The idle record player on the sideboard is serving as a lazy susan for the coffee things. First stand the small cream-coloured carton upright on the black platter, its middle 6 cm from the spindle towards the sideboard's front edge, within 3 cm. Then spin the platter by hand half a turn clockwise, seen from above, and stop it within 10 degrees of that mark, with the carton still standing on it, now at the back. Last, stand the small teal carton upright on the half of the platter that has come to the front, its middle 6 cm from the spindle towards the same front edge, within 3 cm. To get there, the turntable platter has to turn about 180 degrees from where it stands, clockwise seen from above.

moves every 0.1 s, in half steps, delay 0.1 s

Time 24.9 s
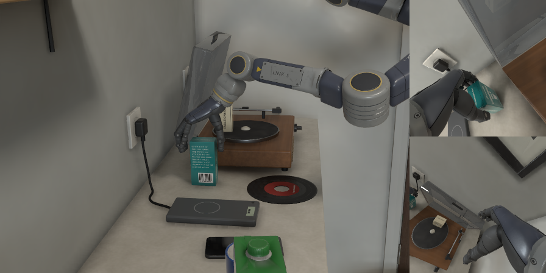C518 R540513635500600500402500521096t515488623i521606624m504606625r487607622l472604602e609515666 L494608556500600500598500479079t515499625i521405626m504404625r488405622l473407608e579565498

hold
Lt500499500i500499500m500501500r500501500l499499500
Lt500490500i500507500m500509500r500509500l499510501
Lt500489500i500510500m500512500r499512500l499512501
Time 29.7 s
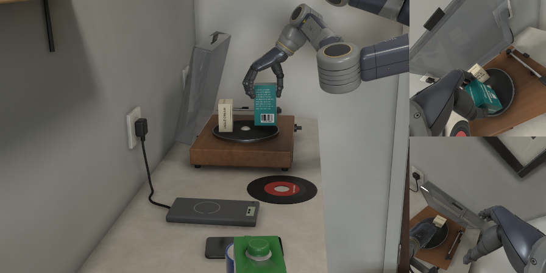C518 R540513635500600500402500521096t515488623i521606624m504606625r487607622l472604602e609515666 L541586608500600500598500479058t515491624i521418626m504418625r488423622l472421609e572554525

L502514498502500500500
L504508499
L504502497
L502498498
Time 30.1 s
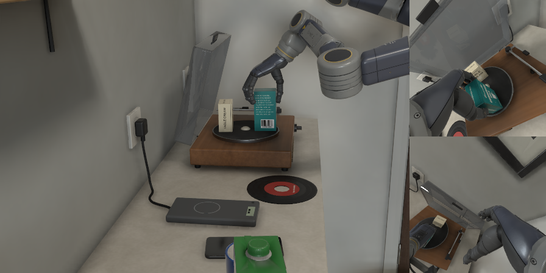C518 R540513635500600500402500521096t515488623i521606624m504606625r487607622l472604602e609515666 L541589607501600501598500479058t515491624i521418626m504418625r488423622l472421609e573556524

L502498498
hold
hold
L502500498t500492500i500503500m500504500
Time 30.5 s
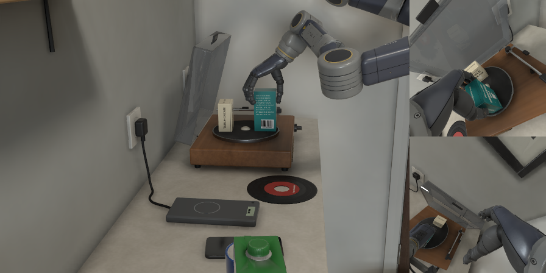C518 R540513635500600500402500521096t515488623i521606624m504606625r487607622l472604602e609515666 L541589607500600501598500479058t515491624i521418626m504418625r488423622l472421609e573556524

Lt500499500i500500501m500501500
Lt500501500i500498500m500498500r500498500l500498500
Lt500502500i500497500m500497500r500497500l500497500
Lt500503500i500496500m500496500r500495500l500495500
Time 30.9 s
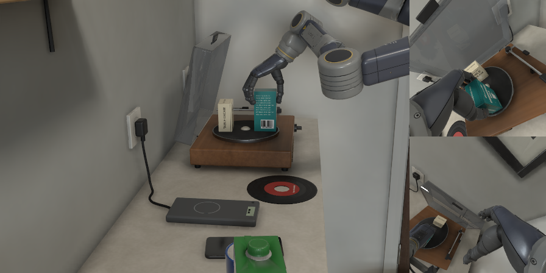C518 R540513635500600500402500521096t515488623i521606624m504606625r487607622l472604602e609515665 L541589607500600501598500479062t515493624i521416626m504416626r488422622l472420609e573556524

Lt500507500i500493500m500492500r500488500l500490500
Lt500505500r500488500l501491499
hold
L502488500t500507500i500492500m500492500r500490500l500492497
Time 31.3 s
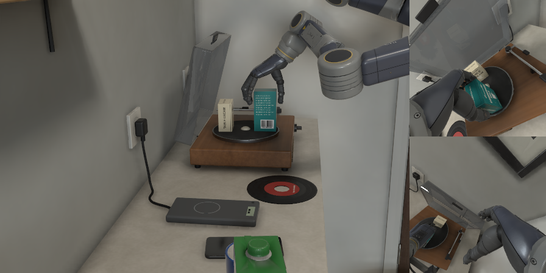C518 R540513635500600500402500521096t515488623i521606624m504606625r487607622l472604602e609515665 L541590607501600501598500479075t515499625i521409626m504408626r488409622l473409608e573556524

L502468500t500509500i500490500m500491500r500490500l499491496
L504442497l499493497
L507418495500500502500e493454507
L528414482501500510500e493454493
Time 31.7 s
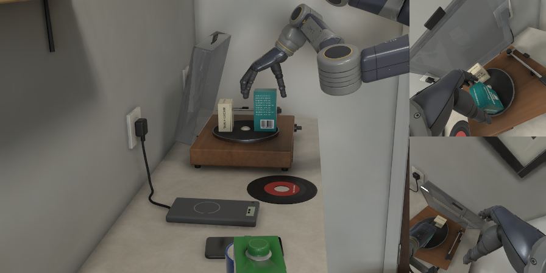C518 R540513635500600500402500521096t515488623i521606624m504606625r487607622l472604602e609515666 L541581607500600501598500479094t515508624i521399626m504400626r487399622l472401605e572550525

L557432460503500524500e497478464
L577458443505500534500e499494452
L584476438507500533500e501498451
L573488445504500526500
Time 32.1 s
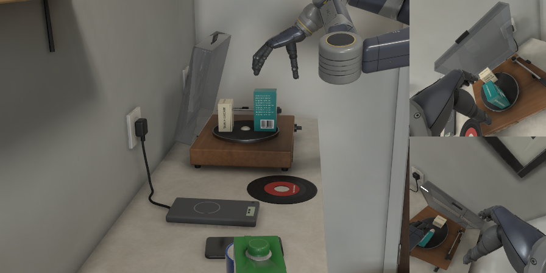C518 R540513635500600500402500521096t515488623i521606624m504606625r487607622l472604602e609516665 L553568598481598504596519479094t515508624i521399626m504399626r487399622l472400605e571547516

L551490461502498516500e501492480
L531496477501498508500e500486488
hold
hold
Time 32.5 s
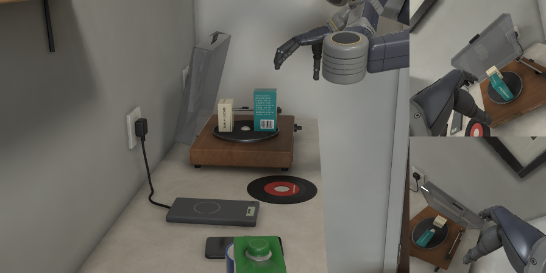C518 R540513635500600500402500521096t515488623i521606624m504606625r487607622l472604602e609515665 L562566591470595506593530481094t515508624i521399626m504399626r488399622l472400605e571545513

hold
hold
hold
hold
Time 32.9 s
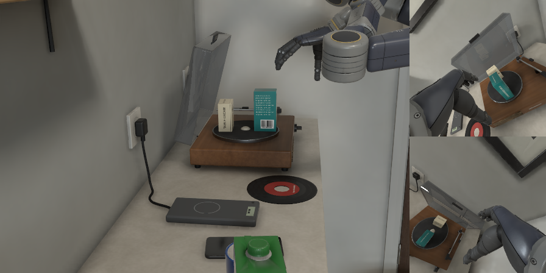C518 R540513635500600500402500521096t515488623i521606624m504606625r487607622l472604602e609515666 L562566591471595506593530481094t515508624i521399626m504399626r488399622l472400605e571545513

hold
hold
hold
hold
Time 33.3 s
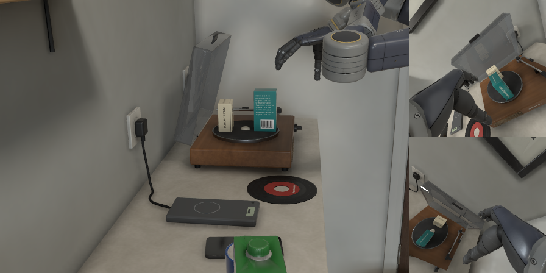C518 R540513635500600500402500521096t515488623i521606624m504606625r487607622l472604602e609515666 L562566591471595506594530481094t515508624i521399626m504399626r488399622l472400605e571545513

hold
hold
hold
hold
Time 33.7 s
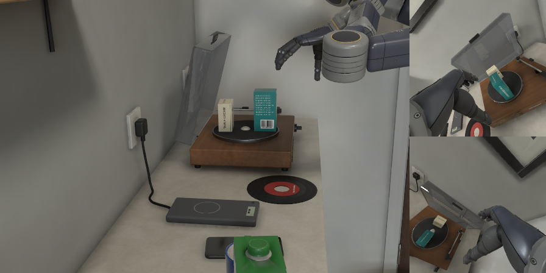C518 R540513635500600500402500521096t515488623i521606624m504606625r487607622l472604602e609515666 L562566591471595506594530481094t515508624i521399626m504399626r488399622l472400605e571545513

done
